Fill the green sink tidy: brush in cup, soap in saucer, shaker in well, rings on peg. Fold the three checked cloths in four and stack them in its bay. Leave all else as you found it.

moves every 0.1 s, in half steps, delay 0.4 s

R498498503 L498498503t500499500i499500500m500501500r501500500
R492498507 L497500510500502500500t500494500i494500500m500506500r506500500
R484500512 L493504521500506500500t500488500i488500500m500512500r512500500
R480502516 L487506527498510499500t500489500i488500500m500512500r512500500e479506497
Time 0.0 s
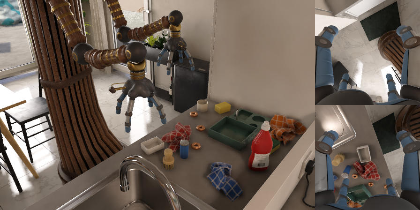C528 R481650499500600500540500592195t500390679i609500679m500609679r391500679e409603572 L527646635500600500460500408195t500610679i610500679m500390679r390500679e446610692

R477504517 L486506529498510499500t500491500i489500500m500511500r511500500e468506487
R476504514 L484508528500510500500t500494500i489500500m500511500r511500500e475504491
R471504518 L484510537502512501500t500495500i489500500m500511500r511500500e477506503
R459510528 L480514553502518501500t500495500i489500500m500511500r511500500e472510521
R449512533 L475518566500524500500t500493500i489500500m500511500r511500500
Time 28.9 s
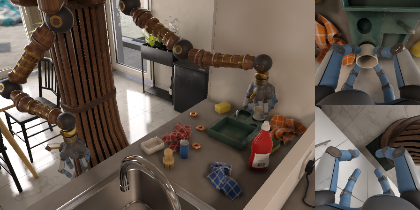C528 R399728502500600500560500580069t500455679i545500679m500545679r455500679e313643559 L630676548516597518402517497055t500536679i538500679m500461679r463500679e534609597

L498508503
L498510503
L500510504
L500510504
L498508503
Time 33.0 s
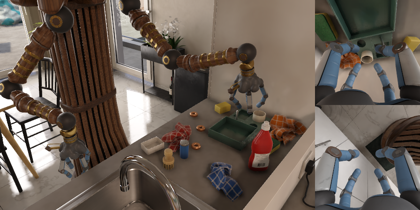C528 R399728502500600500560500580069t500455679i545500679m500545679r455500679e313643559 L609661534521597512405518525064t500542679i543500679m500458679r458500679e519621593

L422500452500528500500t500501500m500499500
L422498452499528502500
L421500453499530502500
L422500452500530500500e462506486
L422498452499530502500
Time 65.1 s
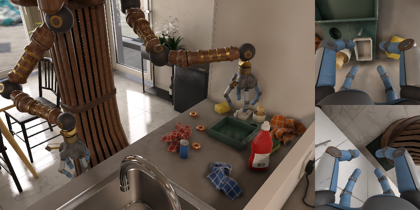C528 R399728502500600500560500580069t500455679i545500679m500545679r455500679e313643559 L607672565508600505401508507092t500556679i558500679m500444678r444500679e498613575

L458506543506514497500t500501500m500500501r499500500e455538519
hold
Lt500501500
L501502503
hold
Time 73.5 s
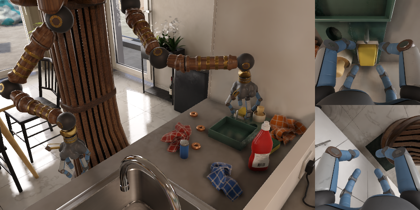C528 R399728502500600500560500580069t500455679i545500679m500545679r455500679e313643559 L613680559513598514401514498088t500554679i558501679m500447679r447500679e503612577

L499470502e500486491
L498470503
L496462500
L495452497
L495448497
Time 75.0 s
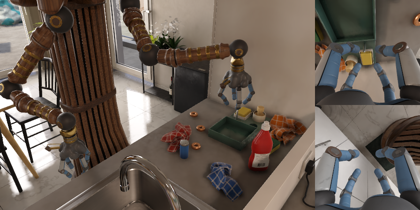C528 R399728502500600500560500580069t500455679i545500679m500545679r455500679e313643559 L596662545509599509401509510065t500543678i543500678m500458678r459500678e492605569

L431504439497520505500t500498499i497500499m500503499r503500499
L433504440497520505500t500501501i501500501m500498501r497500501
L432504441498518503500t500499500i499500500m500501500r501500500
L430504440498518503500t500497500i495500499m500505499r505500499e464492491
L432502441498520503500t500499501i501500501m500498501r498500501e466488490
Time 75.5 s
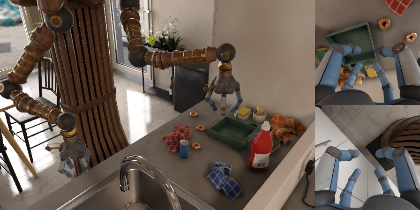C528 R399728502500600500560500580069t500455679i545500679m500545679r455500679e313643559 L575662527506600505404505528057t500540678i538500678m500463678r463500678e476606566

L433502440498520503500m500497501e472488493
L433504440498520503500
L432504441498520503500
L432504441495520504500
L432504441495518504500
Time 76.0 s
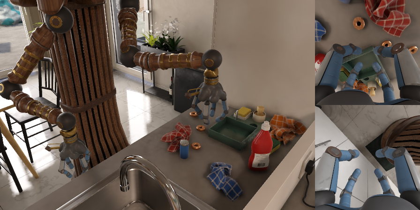C528 R399728502500600500560500580069t500455679i545500679m500545679r455500679e313643559 L558664511505600504410503544054t500538679i537500678m500464678r464500678e468605564

L432504441498518503500e483480493
L433504440498520503500
L437502444496518503500
L462502470496512503500
L488498493
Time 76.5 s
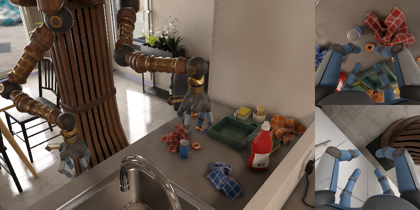C528 R399728502500600500560500580069t500455679i545500679m500545679r455500679e313643559 L539665493502600502420501560058t500539679i539500679m500461679r461500679e461603563

hold
hold
hold
hold
L500524500500498500500
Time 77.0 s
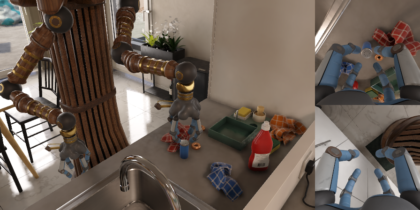C528 R399728502500600500560500580069t500455679i545500679m500545679r455500679e313643559 L528666483500600500427500569058t500539679i539500679m500461679r461500679e459600562

L500546500
L501542503
L501526503
L501520503
L498518503
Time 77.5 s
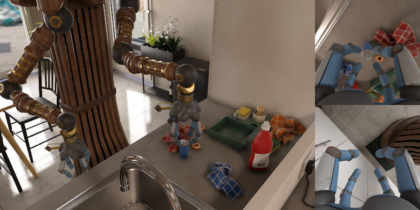C528 R399728502500600500560500580069t500455679i545500679m500545679r455500679e313643559 L528670483500600500427500568058t500538679i539500679m500461679r461500679e460601562

L498510503
hold
hold
hold
hold
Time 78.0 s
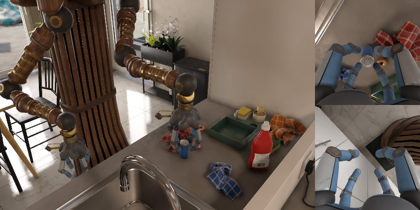C528 R399728502500600500560500580069t500455679i545500679m500545679r455500679e313643559 L528678483500600500427500568058t500538679i539500679m500461679r461500679e462604564

Lt500494500i495500500m500505500r505500500
hold
Lt500494500i495500500m500505500r506500500
Lt500494500i495500500m500505500r506500500
Lt500494500i495500500m500505500r506500500
Lt500494500i495500500m500505500r506500500
Lt500494500i495500500m500505500r506500500
Lt500494500i495500500m500505500r506500500
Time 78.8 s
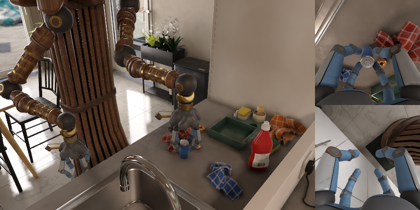C528 R399728502500600500560500580069t500455679i545500679m500545679r455500679e313643559 L528678483500600500427500568046t500532679i534500679m500466679r466500679e462604564

Lt500499500i495500500m500501500r501500500
Lt500496498i498500499m500503498r503500498
Lt500493496i493500496m500509496r509500495
Lt500489495i488500494m500514494r515500493
Lt500491496i489500495m500513495r512500495
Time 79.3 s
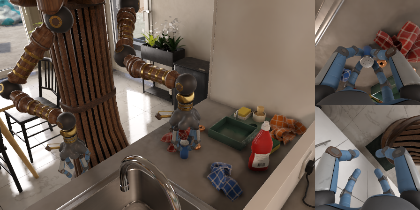C528 R399728502500600500560500580069t500455679i545500679m500545679r455500679e313643559 L528678483500600500427500568035t500525681i528500680m500471680r473500680e462604564

hold
hold
Lm499513494
L501496503
L501486503
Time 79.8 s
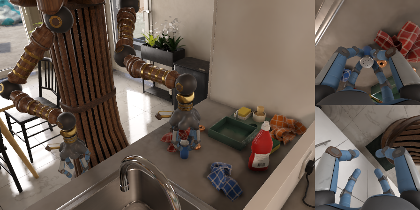C528 R399728502500600500560500580069t500455679i545500679m500545679r455500679e313643559 L528678483500600500427500568033t500524679i527500679m500472679r474500679e462604564

L500476504
L498470503e495482493
L500468504
L514458508t500490495i488500494m500514493r513501493
L529452514t500489495i487500494m500516493r515501493
L536450518t500488494i486500493m499517492r516500492
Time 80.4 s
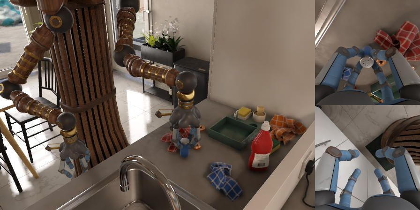C528 R399728502500600500560500580069t500455679i545500679m500545679r455500679e313643559 L528675483500600500427500568033t500524679i527500679m500472679r474500679e461604563

L538452519500498500500
L553470528500488500500
L573490538500478500500
L583500544500476500500e550490501
L581500543500476500500
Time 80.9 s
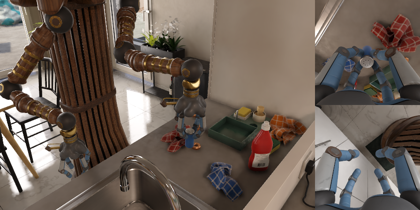C528 R399728502500600500560500580069t500455679i545500679m500545679r455500679e313643559 L536662486500600500426500567032t500524679i526500679m500472679r474500679e463598561

L579498544500476500500
L579496544500476500500
L580496542501474498500
L580498542499474497500
L580498542498476499500e559486510
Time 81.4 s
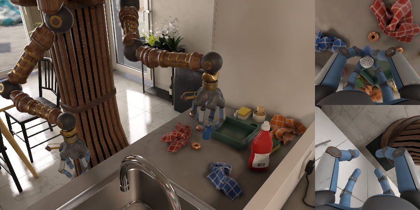C528 R399728502500600500560500580069t500455679i545500679m500545679r455500679e313643559 L555661495500600500414500551032t500524679i526500679m500472679r474500679e473597561

L579498544500476500500e565480511
L580498545500476500500
L579498544498476499500
L580496542498474499500
L580498542498474499500
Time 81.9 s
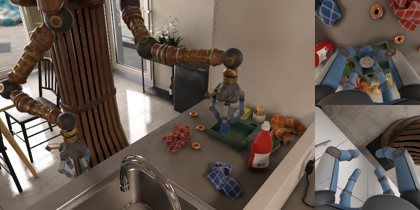C528 R399728502500600500560500580069t500455679i545500679m500545679r455500679e313643559 L578661506500600500404500529032t500524679i526500679m500472679r474500679e489595564

L580498545499476497500
L577498543498478499500
L558500539498486499500
L537502537
L526504535e524498511
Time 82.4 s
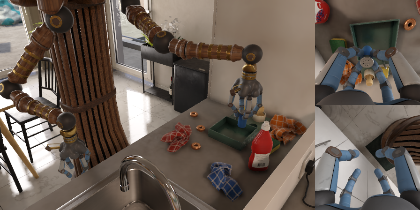C528 R399728502500600500560500580069t500455679i545500679m500545679r455500679e313643559 L601661518500600500400500505032t500524679i526500678m500472679r474500679e509590570

L526502535e524492511
L529502534i486499493r515501493e528496516
L529506534
L517516523
L504522509
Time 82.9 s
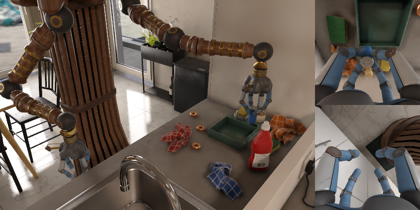C528 R399728502500600500560500580069t500455679i545500679m500545679r455500679e313643559 L614662527500600500400500496032t500524679i526500678m500472679r474500679e522588577

L498526503
L496524503
L498514503
hold
hold
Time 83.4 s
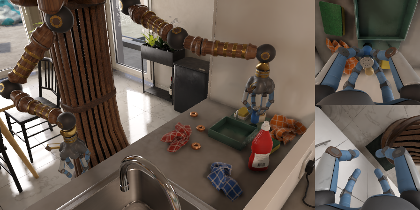C528 R399728502500600500560500580069t500455679i545500679m500545679r455500679e313643559 L619668533500600500400500496032t500524679i526500678m500472679r474500679e526590581

L498498503
hold
L498502503
L495504504
L495504504
L498504503
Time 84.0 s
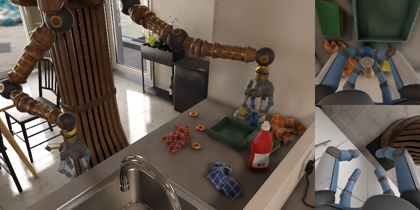C528 R399728502500600500560500580069t500455679i545500679m500545679r455500679e313643559 L619670532501600500400501497032t500524679i526500678m500472679r474500679e526591581

L498506503
L498506503
L498504503
L500502504
hold
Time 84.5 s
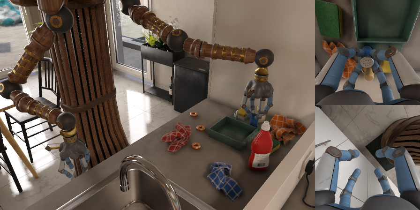C528 R399728502500600500560500580069t500455679i545500679m500545679r455500679e313643559 L619672532501600500400501497032t500524679i526500678m500472679r474500679e526592581

hold
L498498503
Lm500517492r515499493
hold
L499502502
L499506502
L500506504
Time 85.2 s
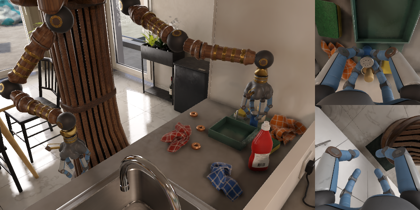C528 R399728502500600500560500580069t500455679i545500679m500545679r455500679e313643559 L619673533501600500400501497032t500524679i526500678m500472679r474500679e526592581

L500506504
L498506503
L498506503
hold
hold
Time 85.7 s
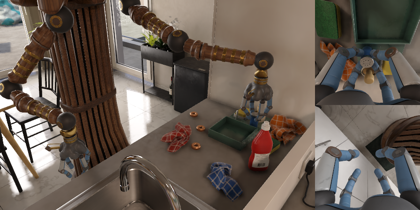C528 R399728502500600500560500580069t500455679i545500679m500545679r455500679e313643559 L619675532501600500400501497032t500524679i526500678m500472679r474500679e527593582

hold
L500500504t500494498i493500497m500509496r508500497
Lt500500501i499500500m500501500r501500500
Lt500501500i501500500m500499500r499500500
Lt500501499i501500500m500498500r498500500
Lt500502499i502500500m500498500
L498500503t500503499i503500499m500497499r497500499
Lt500510499i509500499m500492499r492500499
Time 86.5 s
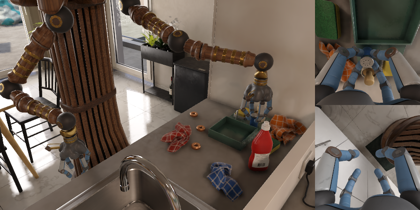C528 R399728502500600500560500580069t500455679i545500679m500545679r455500679e313643559 L619676532501600500400501497034t500525680i527500679m500471679r474500679e527593583

Lt500509500i509500500m500494500
Li505500500m500497500
hold
Li499500500
hold
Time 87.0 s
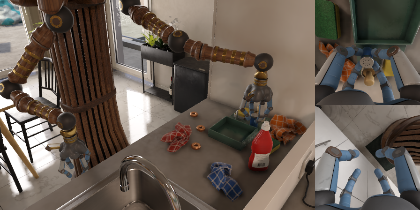C528 R399728502500600500560500580069t500455679i545500679m500545679r455500679e313643559 L619676532501600500400501497043t500530679i531500678m500467679r470500679e527593583

hold
L498478503
L498458503
L498450503
L493454501t500503499i503500500m500498500r497500500
L469466485t500505499i505500500m500496500r495500500e472488475
L441478470t500504500m500496500e450496463
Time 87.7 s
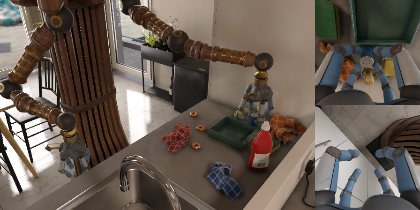C528 R399728502500600500560500580069t500455679i545500679m500545679r455500679e313643559 L619673533501600500400501497053t500536679i536500678m500464679r464500679e526592581

L428484460502500501500
L427488462
L425500470
L423510478
L420512478
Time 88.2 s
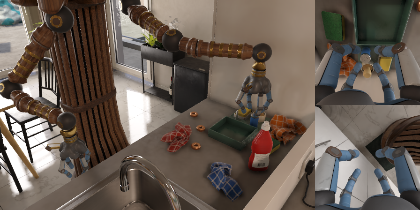C528 R399728502500600500560500580069t500455679i545500679m500545679r455500679e313643559 L612664529500600499400500497060t500540678i540500678m500461679r460500679e518591575

L420512478e431516480
L421514477
L421514477
L422514479
L422514479
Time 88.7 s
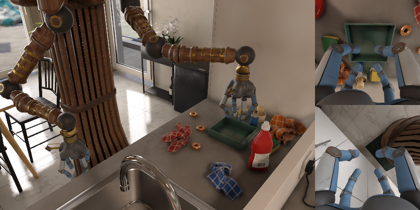C528 R399728502500600500560500580069t500455679i545500679m500545679r455500679e313643559 L589665519501600500400501496061t500541679i541500678m500460679r459500679e493597566

L420512478
L420514478e440508496
L421514477
L424514476
L443522475
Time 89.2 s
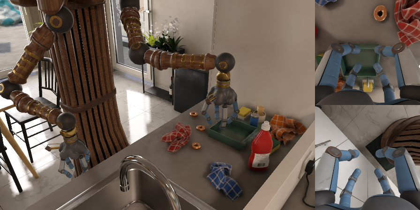C528 R399728502500600500560500580069t500455679i545500679m500545679r455500679e313643559 L569669512501600500400501496061t500541679i541500678m500460679r459500679e478602564

L463528472
L470532472
L473528474
L481516485
hold
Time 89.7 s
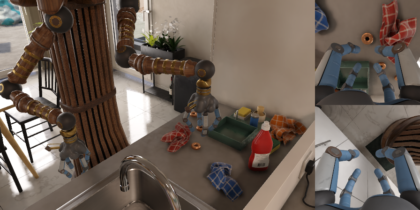C528 R399728502500600500560500580069t500455679i545500679m500545679r455500679e313643559 L548675504501600500400501496061t500541679i541500678m500460679r459500679e462606564

hold
hold
L501498503
hold
L502512501
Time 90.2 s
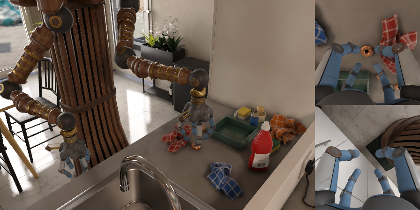C528 R399728502500600500560500580069t500455679i545500679m500545679r455500679e313643559 L543680499500600500400500496061t500541679i541500678m500460679r459500679e462607565

L503536499
L502544501e514508503
L499532502
L497518501
L500516504
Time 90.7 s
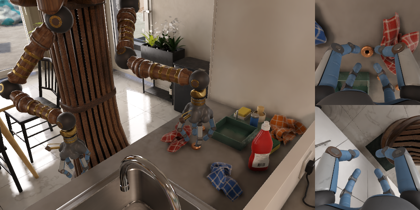C528 R399728502500600500560500580069t500455679i545500679m500545679r455500679e313643559 L543684499500600500400500496061t500541679i541500678m500460679r459500679e463608565

L500512504
hold
hold
Lt500497500i498500500m500503500r502500500
Lt500495500i496500500m500505500r504500500
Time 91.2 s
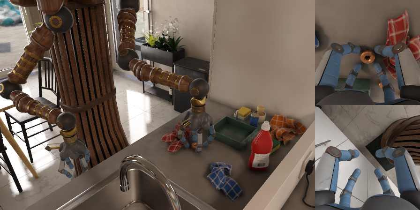C528 R399728502500600500560500580069t500455679i545500679m500545679r455500679e313643559 L544690499500600500400500496061t500541679i541500678m500460679r459500679e465610566

Lt500495500r504500500
Lt500495500i496500500m500505500r504500500
Lt500495500i496500500m500505500r504500500
Lt500495500i496500500m500505500r504500500
Lt500495500i496500500m500505500r504500500
Lt500495500i496500500m500505500r505500500
Lt500495500i496500500m500505500
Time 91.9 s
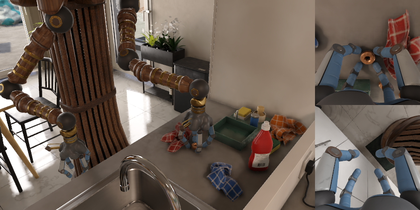C528 R399728502500600500560500580069t500455679i545500679m500545679r455500679e313643559 L543691499500600500400500496049t500534679i536500678m500465679r464500679e465610566

Lt500500499i496500500m500501500r505500500
Lt500501499i496500500r505500500
Li496500500m500500499r501500500
Lt500496499i498500499m500505498r502500499
Lt500493498i493500496m500510496r507500496
